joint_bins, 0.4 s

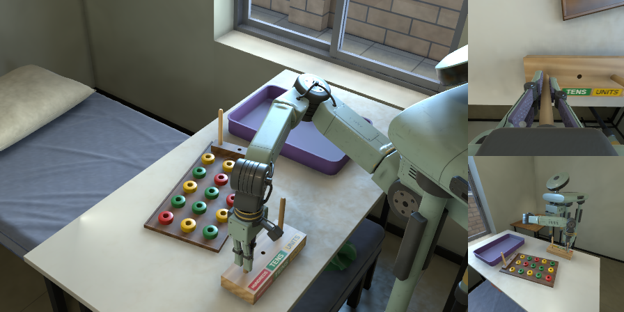R joints -9 106 -81 119 -71 89 -74, 356 388 84, -1 0 -100, 40 -92 0, 11. Torso joints 578. Base. Camera -376 883 1065, 67 -42 -61, -51 -86 2

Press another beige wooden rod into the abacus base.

127 127 125 129 126 126 128 1 128 128 128 128
